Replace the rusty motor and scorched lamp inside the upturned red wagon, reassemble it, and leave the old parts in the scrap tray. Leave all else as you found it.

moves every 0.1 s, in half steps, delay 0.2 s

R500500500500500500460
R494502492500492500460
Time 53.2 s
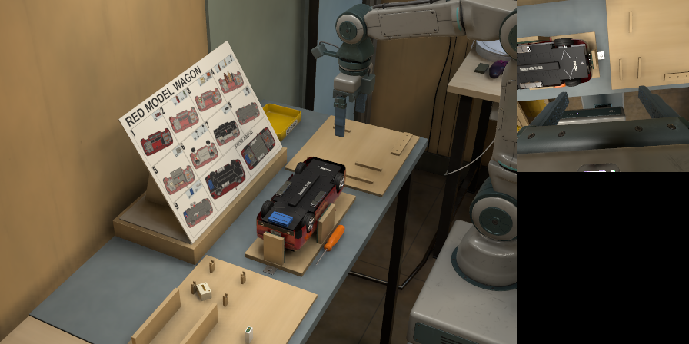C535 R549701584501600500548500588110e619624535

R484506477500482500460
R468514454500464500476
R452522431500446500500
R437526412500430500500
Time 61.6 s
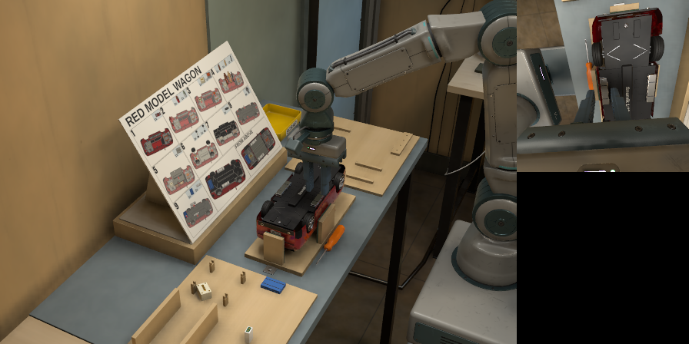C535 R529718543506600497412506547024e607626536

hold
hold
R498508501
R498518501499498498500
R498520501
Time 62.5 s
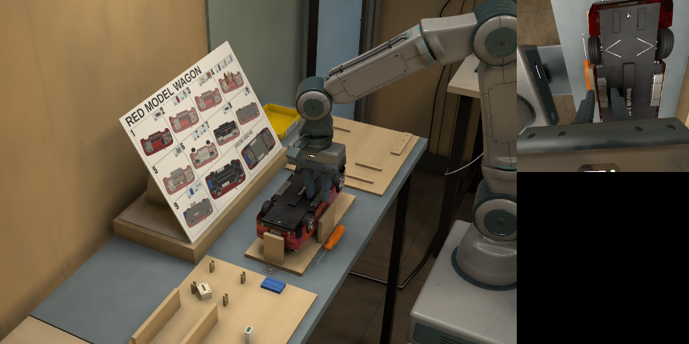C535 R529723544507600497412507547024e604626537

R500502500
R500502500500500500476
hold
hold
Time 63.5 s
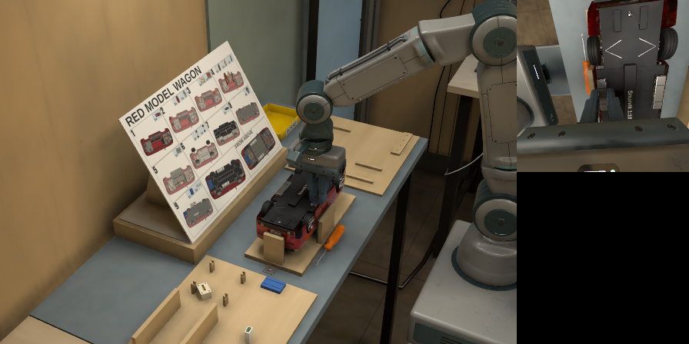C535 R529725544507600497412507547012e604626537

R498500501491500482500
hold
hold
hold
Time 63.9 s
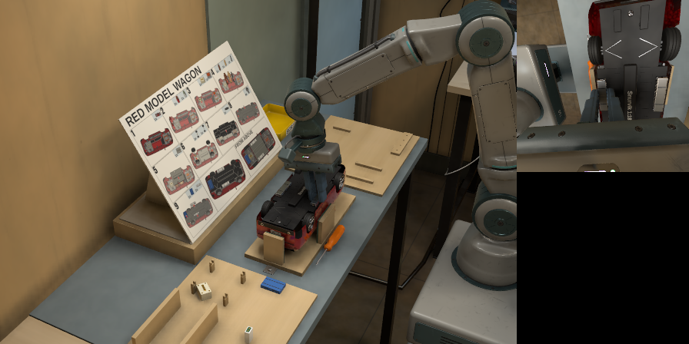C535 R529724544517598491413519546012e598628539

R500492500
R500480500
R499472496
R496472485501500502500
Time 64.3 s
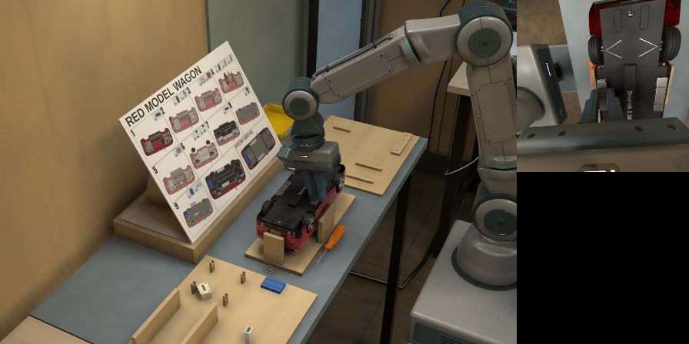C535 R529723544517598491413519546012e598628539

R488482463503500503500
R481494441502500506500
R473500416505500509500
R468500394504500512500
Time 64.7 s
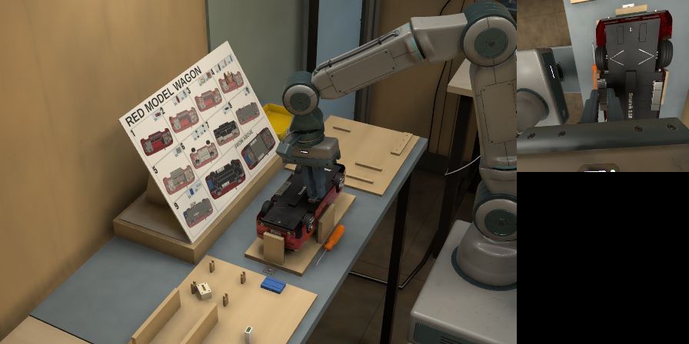C535 R527718537515599492413517546012e600627537

R464502382504500512500
R464506382504500512500
R466526391504500512500
R472546405505500509500
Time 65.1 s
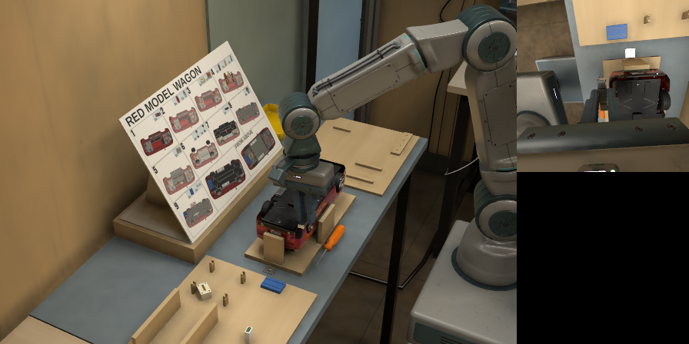C535 R521719516508600496412509547012e598628534

R478570425503500507500
R482580443502500506500
R488574463501500504500
R494564479500500503500
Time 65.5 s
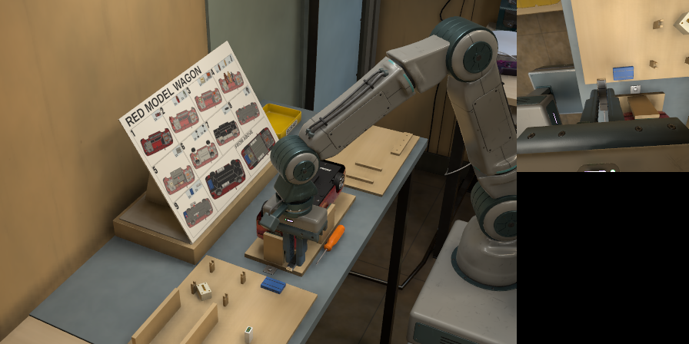C535 R515730498502600500412502547012e588631530

R499554493
R502546499
R500532500
R498520501
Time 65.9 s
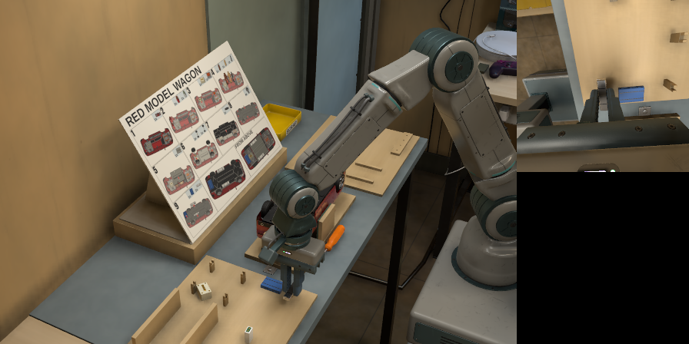C535 R514744494500600500412501547012e578635527

hold
R501502502500500500512
hold
hold
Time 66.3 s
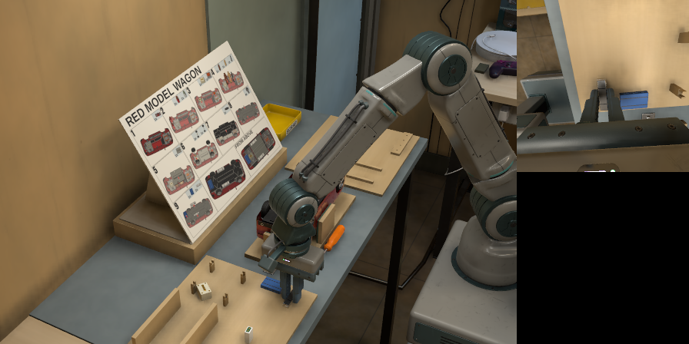C535 R514747494500600499412501547024e577636527

hold
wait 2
R500484500501500502500
R500464503
R500442510
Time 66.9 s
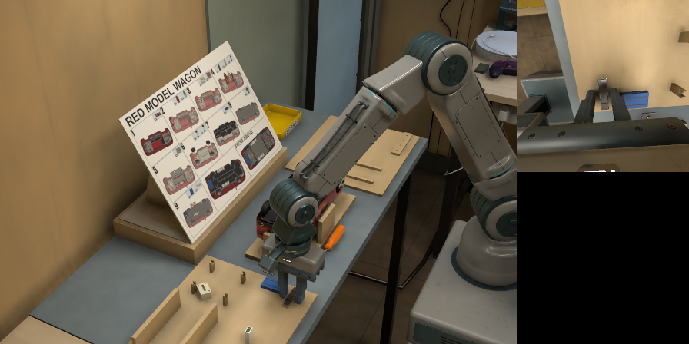C535 R514746494500600500412500547024e578636527

R499430524
R498418545501500502500
R498416571
R497424595501500502500
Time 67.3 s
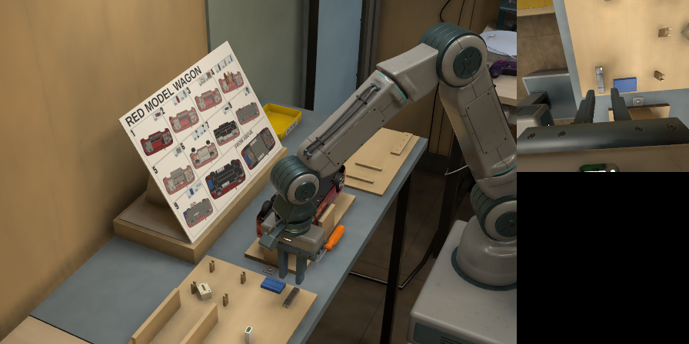C535 R514734497499600500412499547024e583633528

R495438612503500503500
R496460622503500503500
R495480627503500503500
R494492629503500503500
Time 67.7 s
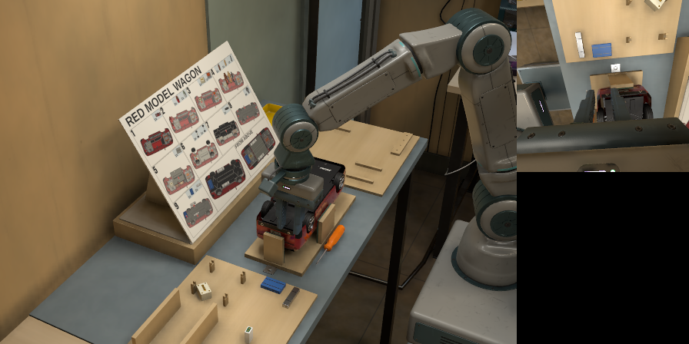C535 R513718521497600501412496547024e596628534

R494492623503500503500
R496494603503500503500
R497500579
R496510549504500502500
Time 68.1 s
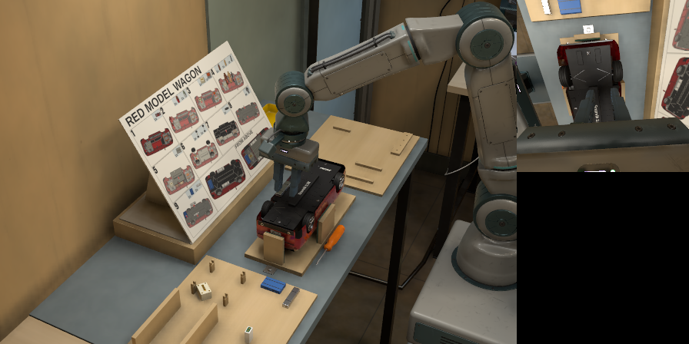C535 R512717544495600502412494547024e597628538

R497516525
R500514510
R503506503500500500500
hold
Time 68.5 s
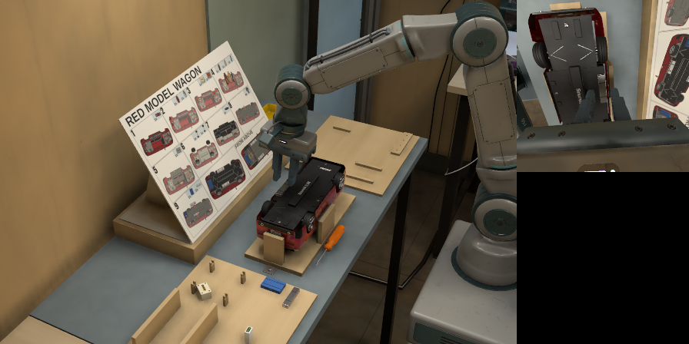C535 R511719553494600504412493547024e596628540

hold
R499508498
R496518498
R497522500
R500518500
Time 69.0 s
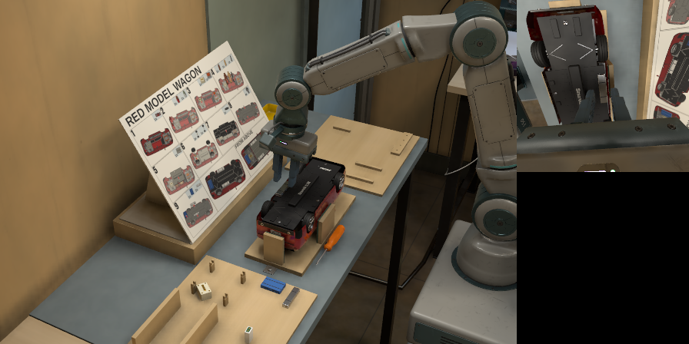C535 R511720553494600504412493547024e596629541

R500514500
R500512500
R500508500
hold
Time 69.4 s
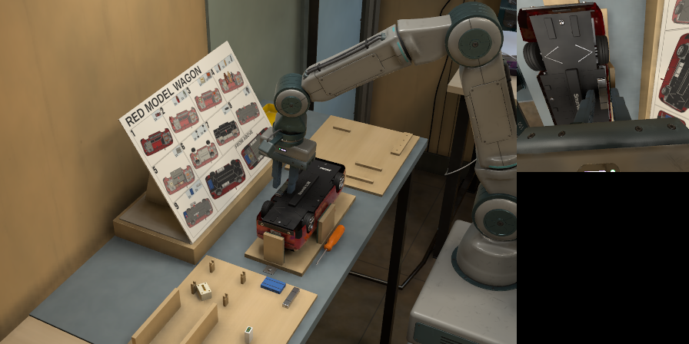C535 R511724553494600504412493547024e594629541

R500504500499500498476
hold
hold
hold
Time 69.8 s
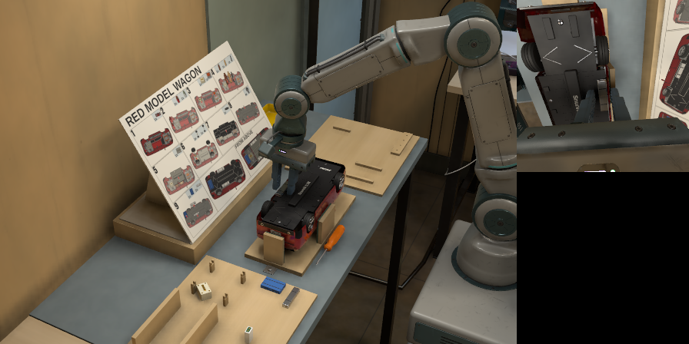C535 R511725553494600503412493547013e594629541

hold
hold
R501502502500500503500
R503500500506500513500
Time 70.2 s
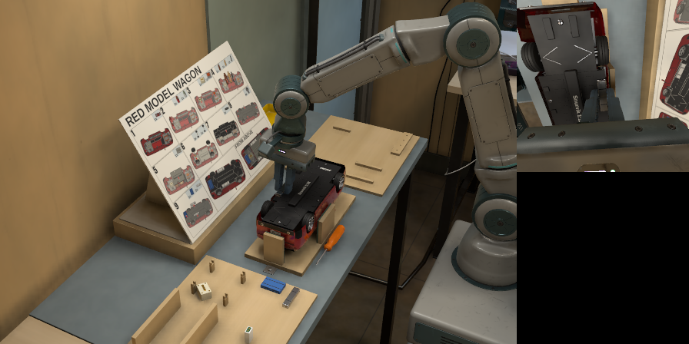C535 R511725553494600503412493547012e594629541

R502498499512500521500
R500498500509500518500
hold
hold
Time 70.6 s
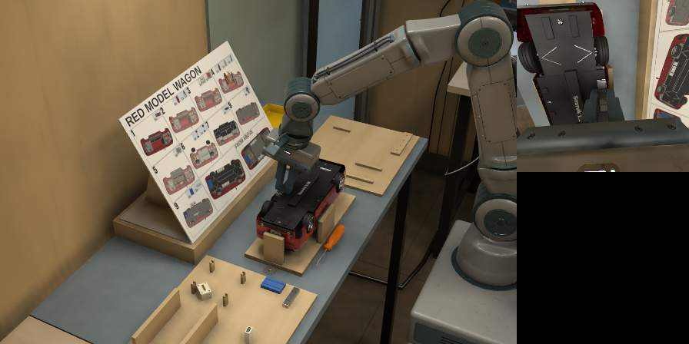C535 R511724553484598508413482546012e598628539

R503492500
R502482499
R498474494
R493472482499500498500
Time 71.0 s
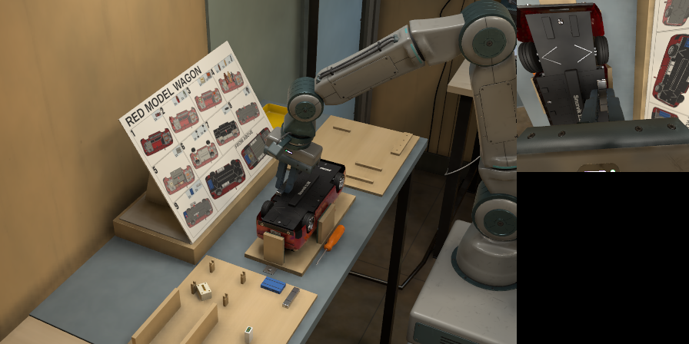C535 R511722553483598509413481546012e600627538

R487482459499500496500
R480494434498500494500
R470502409495500491500
R465502390495500491500
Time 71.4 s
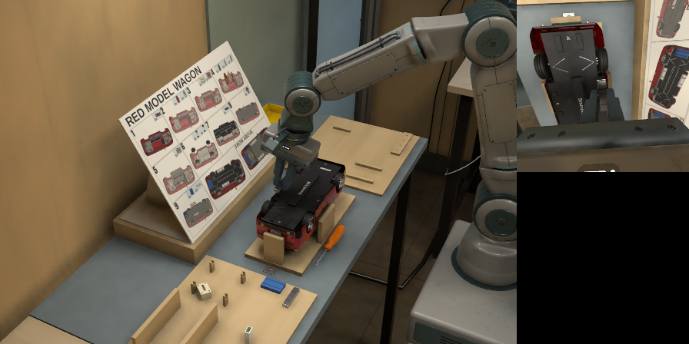C535 R509718547485599508413483546012e600627538

R462504379494500489500
R461508375492500491500
R462528379492500491500e428530471
R465550387495500491500
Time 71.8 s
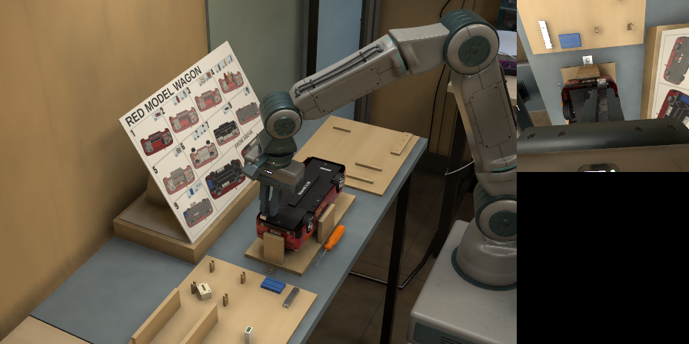C535 R500719520493600504412492547012e586632535

R469568401497500493500
R474574420496502495500
R483570444495500497500
R489560465
